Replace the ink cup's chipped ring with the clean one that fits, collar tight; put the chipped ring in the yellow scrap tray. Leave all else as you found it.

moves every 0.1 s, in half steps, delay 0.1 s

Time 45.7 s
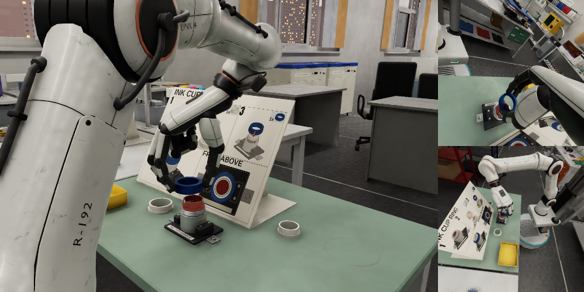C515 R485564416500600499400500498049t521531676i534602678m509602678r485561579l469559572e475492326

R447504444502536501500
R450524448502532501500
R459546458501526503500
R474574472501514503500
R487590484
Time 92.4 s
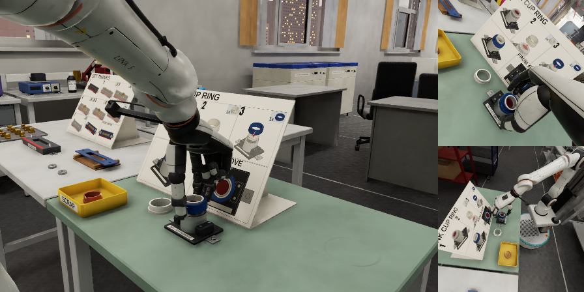C515 R489577421501600499530501596077t521517676i533615678m508615678r486557593l470555585e460484292

R503498499501458503500
R503498499501458503500
R503496499501458503500
R501498498501458503500
R503498499502452501500
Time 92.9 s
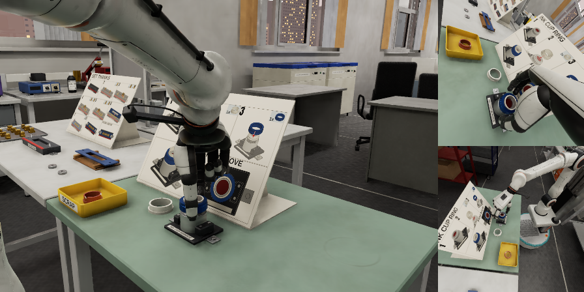C515 R489577421501600500486500599077t521517676i533615678m508615678r486557593l470555585e461485296

R503500499500446500500
R502498501499440502500
R500498500499436504500
R501498498499428502500
R503500499499420502500t500502500i500498500m500498500
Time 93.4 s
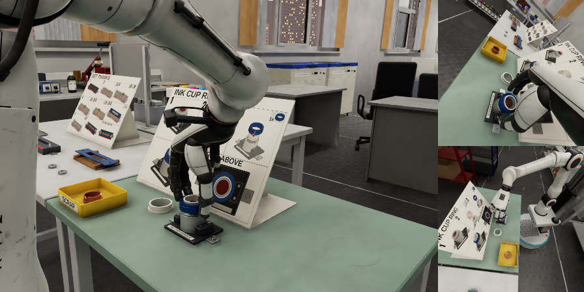C515 R489577421501600501439500579077t521517676i533615678m508615678r486557593l470555585e469486310

R503500499497414501500i500499500m500499500
R503500499496406500500t500501500
R500500500495404502500t500503500i500499500m500498500
R500500500495406502500t501519498i500491499m500491498r500501498l500500498
R500500500496428500500t500504500i500496500m500496500r500501500l501500500
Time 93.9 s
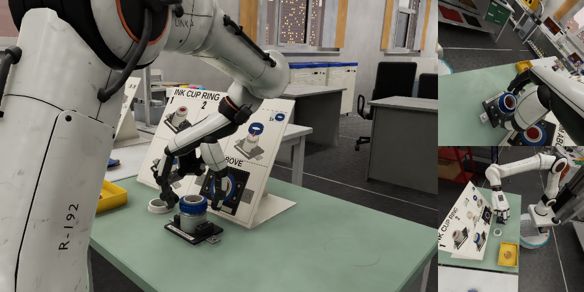C515 R489577421501600502400501506071t522521676i533613678m508613678r486557593l470555585e479496333

R500500500496464500500t500503500i500493500m500493500l500500501
Rt499495501m500497501
Ri500495500m500496500
Rt500499500i501500500m501500500
Rt501513498i500495499m500495499r500500498l501500498
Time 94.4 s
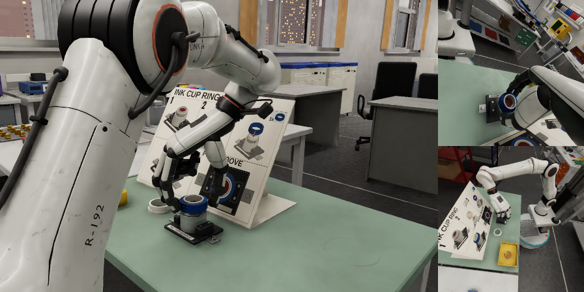C515 R489577421500600501402500482059t521525677i534604678m509605678r486557593l469555585e480499338

Rt502528495i499488498m500489497r500500496l501501496
Rt503539489i498480495m499482494r500500496
Rr500500496l501501496
Rt503537489i497479495m500482494r500500496l501501497
R499496497500516500500t503535490i497480496m500483495r500501496l501501497
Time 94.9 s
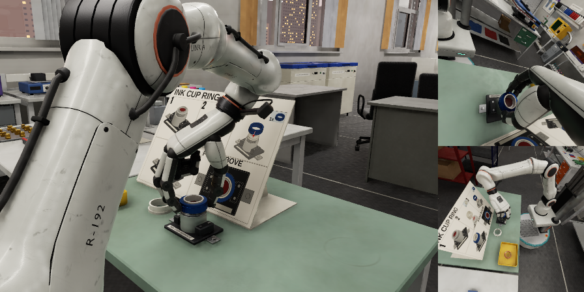C515 R489577421500600500402500482049t522532676i534603677m508602677r486557588l470557580e480499338

R499498497500550500500t502531492i498482497m500485496r500501496l500501497
R499498497502578501500t502526494i498485498m500487497r500501496l500501497
R499498497502592501500t502521496i498488498m500490498r499501496l500501497
R499498497504598501500t502516497i498491498m500493498r499501496l500501497
R499498497504596500500t501510498i499495499m500497499l500501497
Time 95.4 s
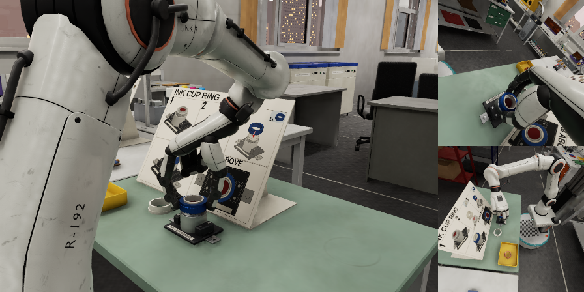C515 R489577421500600498408501540050t521530677i534602678m509601677r486559582l469559575e474490321

R499498497505590498500t501508499i499497499m500498500r500502498
R499498497505580498500
R499498497505568498500t502514498i499494499m500496499
R499498497504560500500t503519497i499491499m500493498
R499498497504558500500
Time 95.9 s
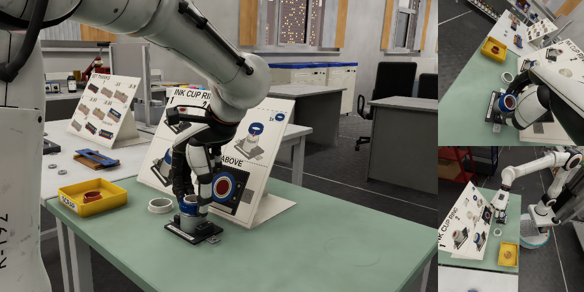C515 R489577421499600499466501594051t521529677i534602678m509601678r486560579l469560572e464485302

R498498499503552497500i499491498m500492498
R498498499501546496500t503516497m500493498r499501500
R498498499501544498500t503514498i499493499m500494499
R498498499503542499500t503513498m500495499
R498498499503540499500
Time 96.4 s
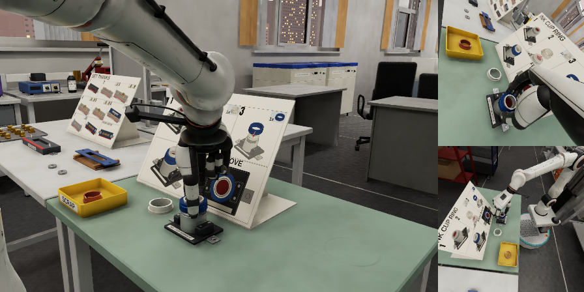C515 R489577421500600499510501599051t521529677i534602678m509601678r485561580l469560572e460484293

R498498499501542498500t503512498i499494499
R497498501501542498500t503510499i499495499m500496499
R497498501501542498500t503509499
R497498501501542498500t503509499m500497499
R497498501501542498500
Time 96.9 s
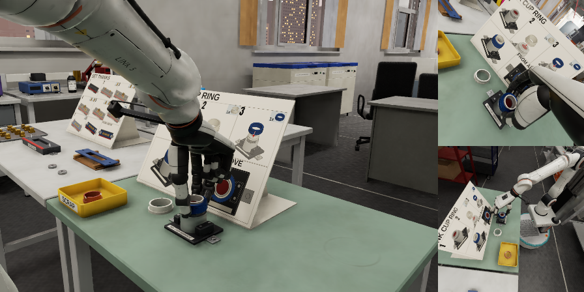C515 R489577421500600499544501590051t521529677i534602678m509601678r485561580l469560572e460485291

R497498501500548500500
R497498501500560500500m500496499
R497498501501566498500
R499498502499576497500
R499498504498588499500
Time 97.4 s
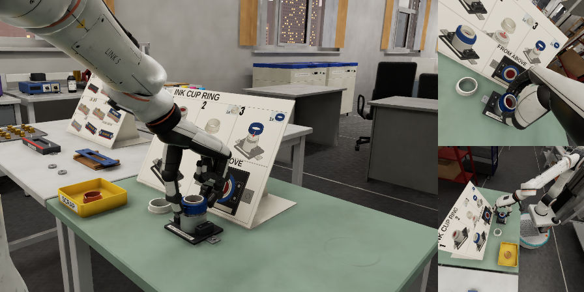C515 R489577420500600500584500555051t521529677i534602678m509602678r485561580l469560572e460485300

R499498504498598499500
R499498504498600499500
R499498504498602499500
R501500503497602501500
R501500503497606501500
